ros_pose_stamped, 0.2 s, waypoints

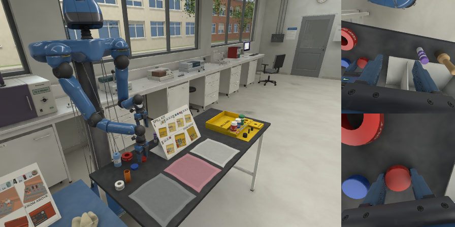R 472 31 17, 0 0 -100, -17 99 0, 51. L 332 168 162, 14 0 -99, 0 100 0, 64. Base. Camera 1390 -646 832, -63 67 -39, 74 67 -3
right_pose: {position: {x: 0.4724, y: 0.0306, z: 0.0166}, orientation: {x: 0.086, y: -0.996, z: -0.001, w: 0.000}}
right_gripper: {position: 0.0511}
left_pose: {position: {x: 0.3320, y: 0.1684, z: 0.1624}, orientation: {x: -0.001, y: 0.998, z: 0.000, w: 0.070}}
left_gripper: {position: 0.0637}
base: {forward: 0.0000, left: 0.0000, turn_left: 0.000}

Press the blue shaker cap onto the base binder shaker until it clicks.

right_pose: {position: {x: 0.4727, y: 0.0307, z: 0.0447}, orientation: {x: 0.085, y: -0.996, z: -0.001, w: 0.000}}
right_gripper: {position: 0.0411}
left_pose: {position: {x: 0.3320, y: 0.1685, z: 0.1625}, orientation: {x: -0.001, y: 0.998, z: 0.000, w: 0.070}}
left_gripper: {position: 0.0697}
base: {forward: 0.0000, left: -0.0001, turn_left: 0.000}
